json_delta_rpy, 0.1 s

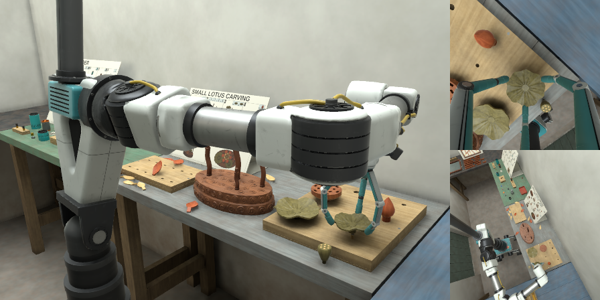R 464 -438 78, 3 6 -100, -97 -25 -5, 82, tips 0 -48 199, 41 24 199, -41 25 199. Base. Camera -327 -885 543, 63 71 -31, 74 -67 -4

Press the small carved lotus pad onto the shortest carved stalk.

{"arm": {"position": {"x": 0.9, "y": -0.8, "z": 2.4}, "grip": 0.39}}
